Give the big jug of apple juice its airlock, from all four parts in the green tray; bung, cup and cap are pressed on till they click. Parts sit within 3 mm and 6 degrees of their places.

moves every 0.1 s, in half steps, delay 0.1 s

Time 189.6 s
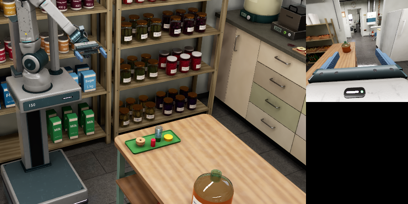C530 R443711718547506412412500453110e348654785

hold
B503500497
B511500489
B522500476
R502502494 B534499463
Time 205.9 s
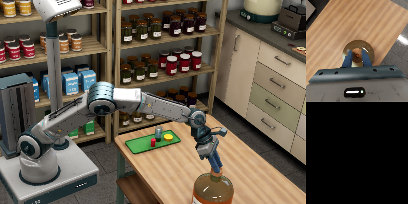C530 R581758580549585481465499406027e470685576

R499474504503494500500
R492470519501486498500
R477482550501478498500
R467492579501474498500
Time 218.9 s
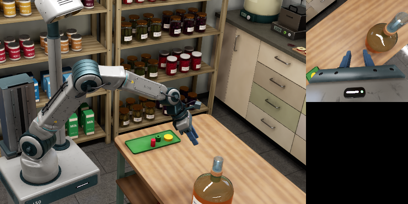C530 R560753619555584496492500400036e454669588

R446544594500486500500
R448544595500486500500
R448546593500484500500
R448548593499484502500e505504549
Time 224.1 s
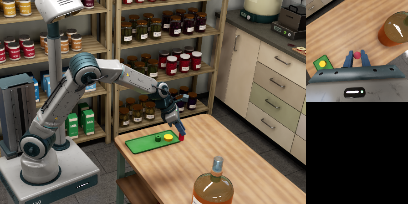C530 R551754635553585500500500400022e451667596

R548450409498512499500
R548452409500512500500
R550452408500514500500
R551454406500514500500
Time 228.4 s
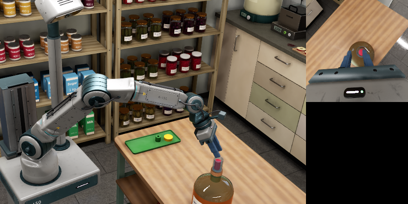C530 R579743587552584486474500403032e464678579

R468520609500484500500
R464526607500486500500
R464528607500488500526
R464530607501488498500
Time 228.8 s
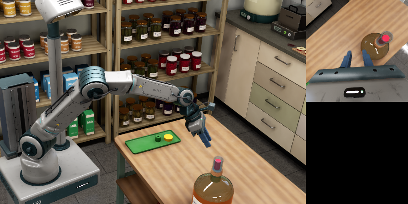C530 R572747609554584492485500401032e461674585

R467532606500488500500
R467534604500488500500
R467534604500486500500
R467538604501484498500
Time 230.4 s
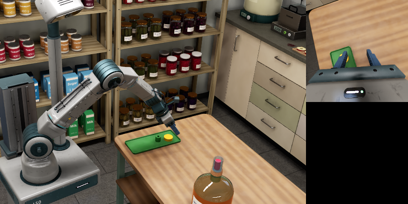C530 R545789691554582517530500405058e470687627

R477566572500486500500
R481552555500488500500
R486534537
R493516517501496498500
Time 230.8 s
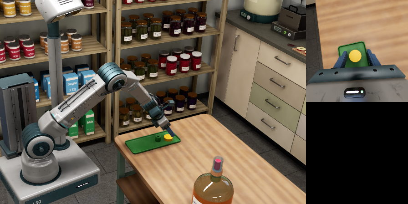C530 R541800703553582521537500407058e472694636

hold
hold
hold
hold
R500512500
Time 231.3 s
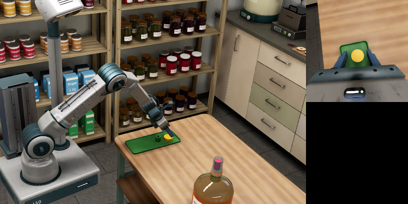C530 R541801703553582522538500408058e472694637

R503524500
R503530500
R500526500
R498516499
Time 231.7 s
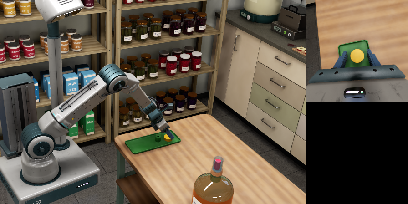C530 R541805703553582522538500408058e472697638

R500508500
hold
hold
R498498499500500500467
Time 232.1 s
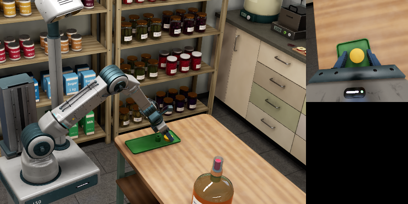C530 R541807703553582522538500408058e473698640

hold
hold
hold
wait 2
R501480498500504500500
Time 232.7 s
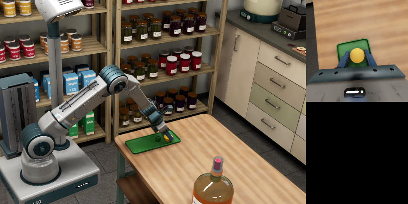C530 R541807703553582522538500408044e473698640

R503458492500508500500
R509434472500516500500
R515422447500522500500
R523418428500522500500
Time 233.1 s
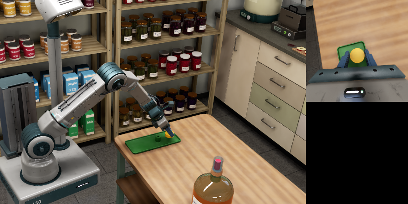C530 R543798700555582518531500405044e471694637

R527420416500520500500
R528428410499518502500
R530430409499516502500
R529434406500514500500
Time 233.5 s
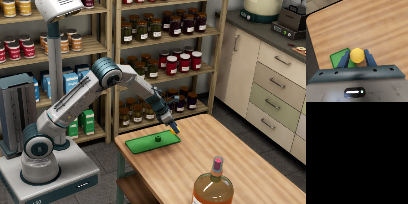C530 R548782683556582510517500402044e467684626

R529436406500514500500
R530438404500512500500
R531438402498512499500
R533440401498510499500
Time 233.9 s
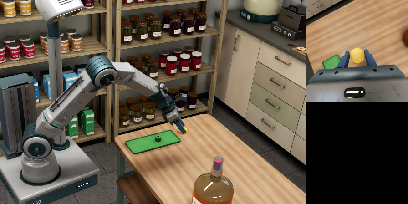C530 R554769664557582505508500400044e464677613

R531440402500510500500
R533442401500512500500
R531444400500512500500
R531446400500512500500
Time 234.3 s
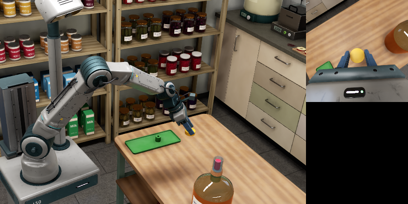C530 R561757644558582500500500400044e460672602

R532448398500514500500
R533452396500514500500
R534454395500516500500
R534458392500516500500
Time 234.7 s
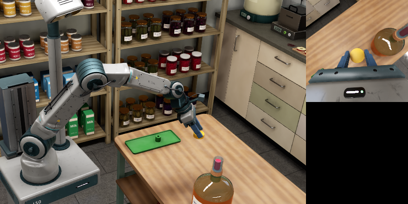C530 R567747623557582495491500400044e458671593

R534464392500516500500
R533470389498518499500
R533476389498520499500
R534488392501522498500
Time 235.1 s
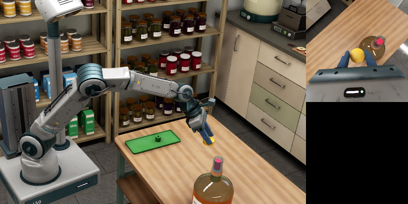C530 R574740601556582488479500402044e459672586

R532498398500520500500
R524506420500516500500
R516508445498512499500
R506504475498508499500
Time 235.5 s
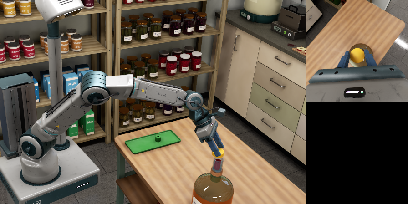C530 R581740581554582480466500406044e463677580

R501500491
hold
hold
R500510500
R500520500
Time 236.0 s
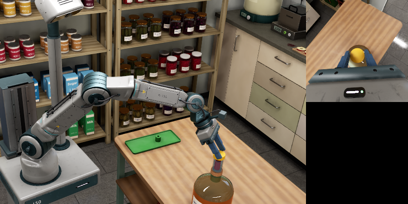C530 R581740580554582479464499407044e464677580

R500524500
R500520500
R499514502
R499508502500500500512
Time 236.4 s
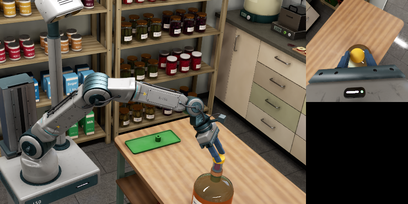C530 R581745580554582479464499407044e464678580

R500502500
hold
hold
hold
hold
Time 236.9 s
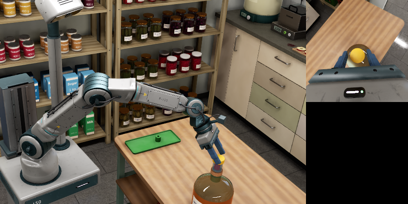C530 R581745580554582479464499407056e465678580

hold
R500488500
R498480499
R498482499
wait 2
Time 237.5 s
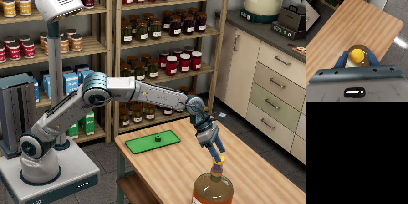C530 R581742580554582479464499407056e464678580

R500500500500500500471
hold
hold
hold
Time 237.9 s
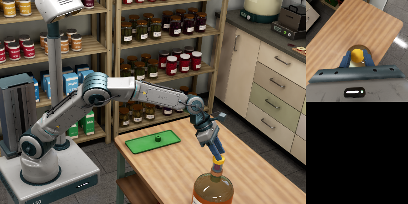C530 R581742580554582479464499407027e464678580

R500502500
R500510500
R500518500502500501500
R501526498
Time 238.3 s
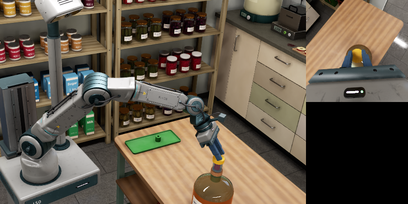C530 R581743580554582479464499407027e464678580

R503536500502500504500
R503546500
R503552500503500507500
R503554500
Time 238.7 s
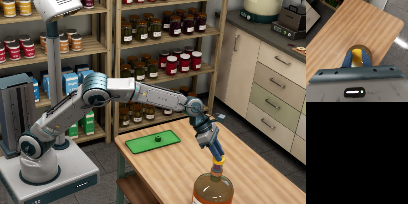C530 R581744580555581479464500407027e465678580

R504554498503500509500
hold
hold
R503518500503500507500
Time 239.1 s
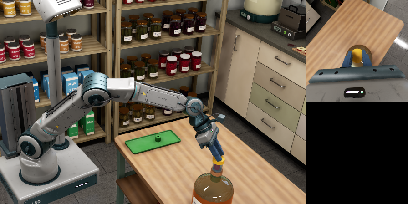C530 R581744580555581479464500407027e465678580

R500488500500500503500
R500482500
R499482502501500498531
R498494499502500501500
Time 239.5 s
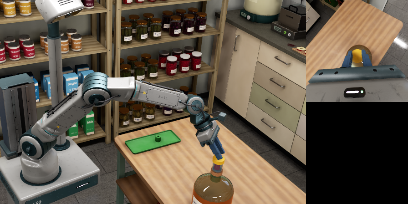C530 R581742580554581479465499407027e464678580

hold
R500500500
R499500502
R500508500
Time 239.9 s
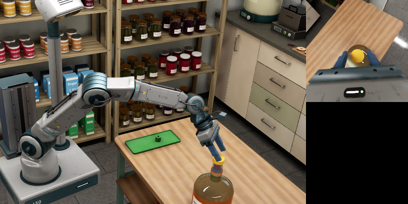C530 R581741580554582479464500407058e464678580

R500516500
R498518499
R500516500
R500510500
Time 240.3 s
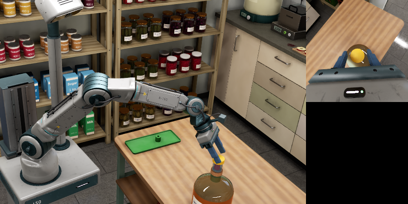C530 R581744580554582479464500407058e464678580

R500506500
hold
hold
R500500500500500500467
hold
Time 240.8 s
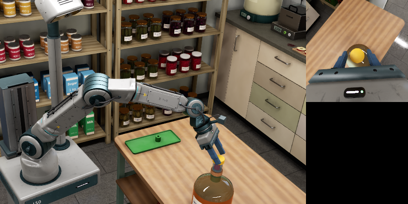C530 R581745580554582479464500407058e465678580

hold
hold
hold
hold
R498498499
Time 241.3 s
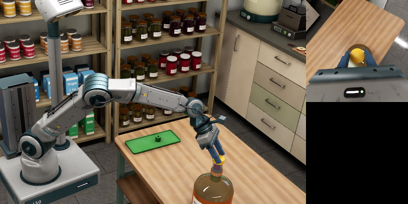C530 R581745580554582479464500407044e465678580

R498496499
hold
hold
hold
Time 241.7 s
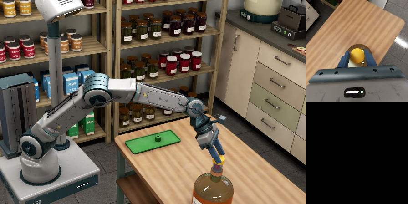C530 R581745580553582479464500407044e465678580

hold
R500500500500500500512
hold
hold
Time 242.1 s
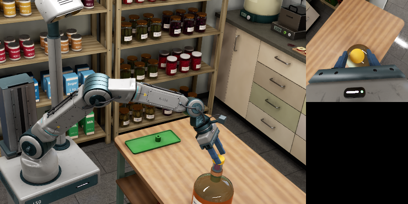C530 R581745580554582479464500407056e465678580

hold
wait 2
R493484503500500500540
R484466506500500500540
R468446512500500500540
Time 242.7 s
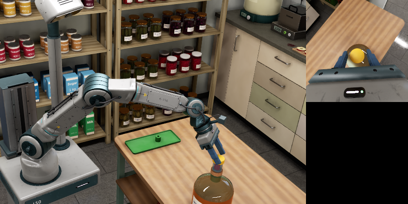C530 R581745580553582479464500407067e464678580

R453438518500500500514
R444436522
R440444524
R449460521
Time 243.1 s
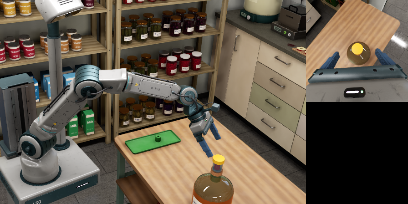C530 R573733583554582479464500407110e455671582

R464474514
R484488506
R494494501
hold
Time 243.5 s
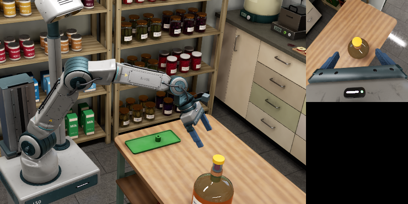C530 R565727586554582479464500407110e447666584

hold
hold
hold
hold
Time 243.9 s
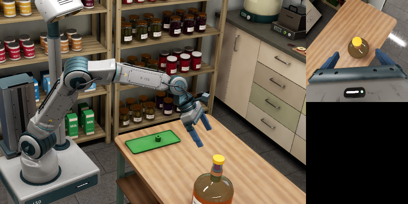C530 R565726586554582479464500407110e447666584

hold
hold
hold
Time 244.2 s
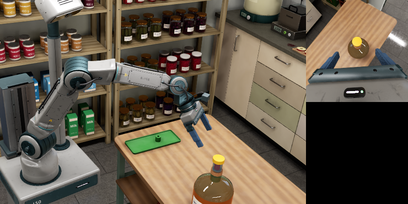C530 R565727586554582479464500407110e447666584

R500500500
done
